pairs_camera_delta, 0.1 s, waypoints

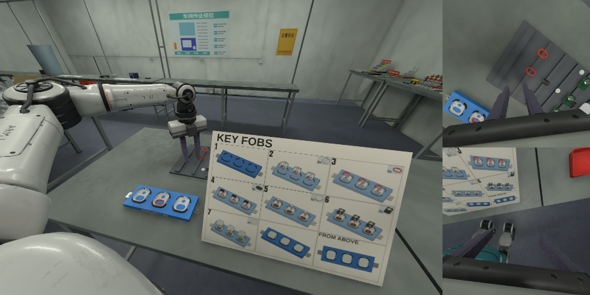R 291 156 109, 0 82 57, 85 30 -44, 128. L -119 41 609, 0 83 56, 86 -28 42, 37. Base. Camera 1263, 0 -82 -57

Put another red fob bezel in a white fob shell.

R: position x=+0 y=+0 z=+0 rotation rx=+0.0 ry=+0.0 rz=+0.0 | L: position x=+25 y=-21 z=+52 rotation rx=+0.8 ry=-13.6 rz=-9.2 | base forward=+0 left=+0 turn_left=+0.0
